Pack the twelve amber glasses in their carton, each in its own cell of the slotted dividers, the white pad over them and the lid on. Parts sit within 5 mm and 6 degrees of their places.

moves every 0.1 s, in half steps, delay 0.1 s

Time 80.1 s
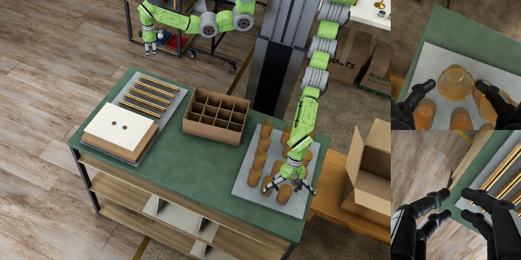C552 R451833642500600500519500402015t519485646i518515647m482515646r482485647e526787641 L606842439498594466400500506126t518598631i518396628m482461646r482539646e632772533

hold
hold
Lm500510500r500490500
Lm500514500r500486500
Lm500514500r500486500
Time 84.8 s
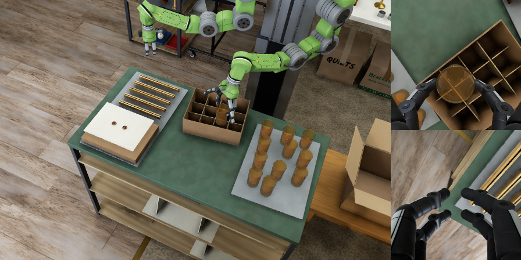C552 R451832642500600500519500402015t519485646i518515647m482515646r482485647e526786641 L538820531472594481443500582126t518598631i518396628m482466649r482534649e621782579

L504556502
L504560502
L504558502
L504552502
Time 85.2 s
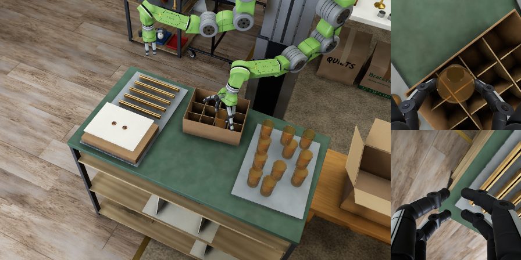C552 R451832642500600500519500402015t519485646i518515647m482515646r482485647e526786641 L538833531472594481443500582126t518598631i518396628m482466649r482534649e622787580

L503542501
L503534501
L504524502
L504518502
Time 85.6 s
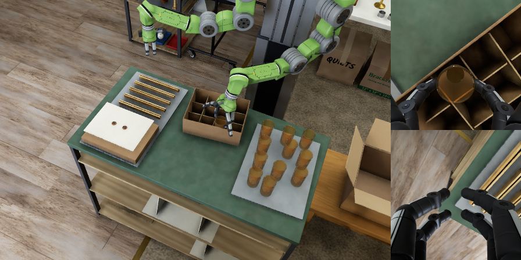C552 R451832642500600500519500402015t519485646i518515647m482515646r482485647e526786641 L538841531472594481443500582126t518598631i518396628m482466649r482534649e623789581

L501512502
L503508501
L504504502
hold
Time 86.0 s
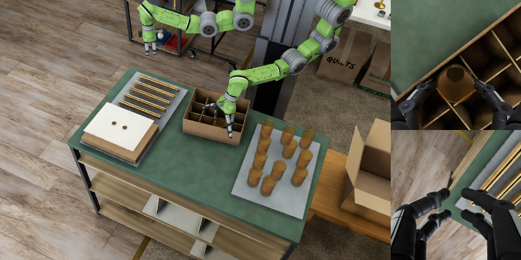C552 R451832642500600500519500402015t519485646i518515647m482515646r482485647e526786641 L538844531472594481443500582126t518598631i518396628m482466649r482534649e623790581

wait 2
L503500501m500494500r500503500
Lm500491500r500504500
Lm500489499r500506500
Lm500495500r500504500
